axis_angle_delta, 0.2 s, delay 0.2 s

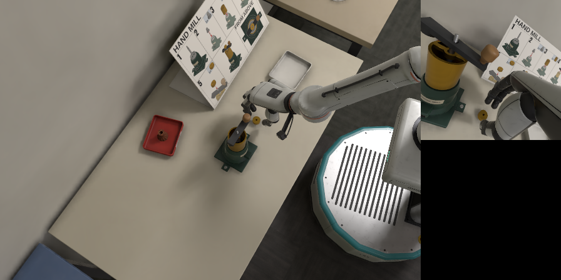R 629 124 850, 8 2 -100, 93 -36 6, 39, tips 21 37 176, 34 97 178, 9 97 178, -14 57 93, -30 56 85. Camera 540 695 2119, 16 -32 -94, -93 -36 -3

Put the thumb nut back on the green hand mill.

position: 0.3 0.1 -2.6; rotation: -0.62 0.78 -0.01 0.1; gripper: 3.0; thumb: 0.0 0.0 0.0; index: 0.0 0.0 0.0; middle: 0.0 0.0 0.0; ring: 0.0 0.0 0.1; little: 0.0 0.0 0.1
